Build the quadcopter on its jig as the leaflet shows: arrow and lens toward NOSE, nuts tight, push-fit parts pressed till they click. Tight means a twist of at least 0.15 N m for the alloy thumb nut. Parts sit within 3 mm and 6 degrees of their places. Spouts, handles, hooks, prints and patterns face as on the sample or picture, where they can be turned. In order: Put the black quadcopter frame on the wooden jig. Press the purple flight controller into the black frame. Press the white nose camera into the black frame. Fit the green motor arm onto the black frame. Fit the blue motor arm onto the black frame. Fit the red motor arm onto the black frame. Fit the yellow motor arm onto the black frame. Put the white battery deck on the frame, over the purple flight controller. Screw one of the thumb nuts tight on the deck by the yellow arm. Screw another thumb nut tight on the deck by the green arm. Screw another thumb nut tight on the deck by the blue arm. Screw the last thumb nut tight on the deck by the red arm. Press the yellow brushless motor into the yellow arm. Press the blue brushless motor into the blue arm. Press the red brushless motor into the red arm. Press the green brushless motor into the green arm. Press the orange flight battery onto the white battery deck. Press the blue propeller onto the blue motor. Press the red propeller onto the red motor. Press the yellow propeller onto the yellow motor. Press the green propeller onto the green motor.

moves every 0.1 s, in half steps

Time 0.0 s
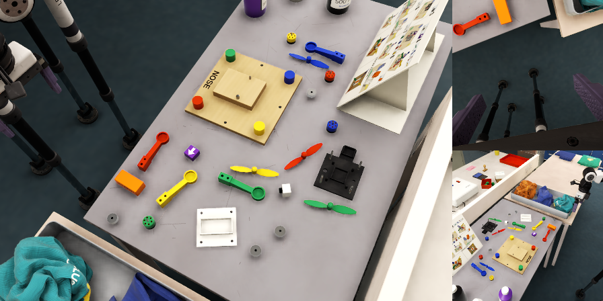C560 R396660364500600501442501419110e309618379

hold
B505500502
B517502508
B532504515
B545505521
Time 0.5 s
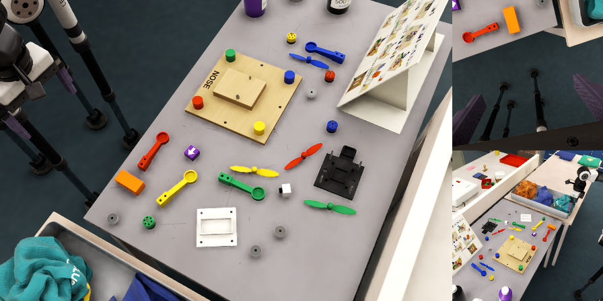C560 R407660363500600501444501417110e317618376

B553506525
B555506526
B550506524
B539505519
B525503512
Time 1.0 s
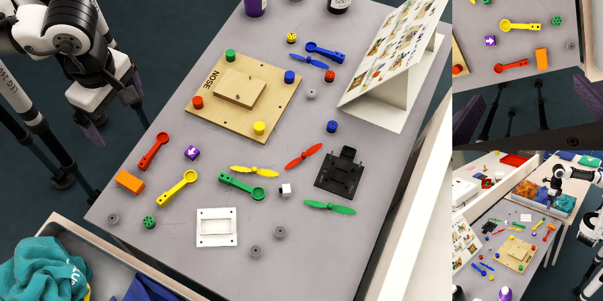C560 R440661358500600501452501412110e350617364

hold
hold
hold
hold
hold
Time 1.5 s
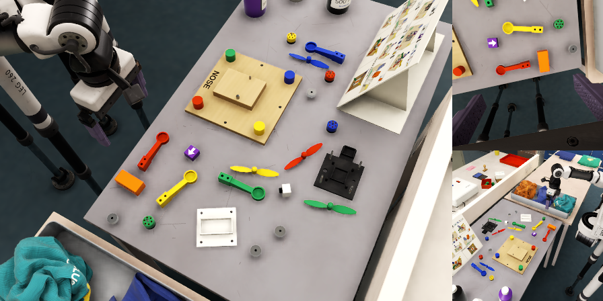C560 R441660358500600501452501412110e352617363

hold
R502498501500500500495
R518496499500494500500
R538494500500488500500
R560506499500480500500
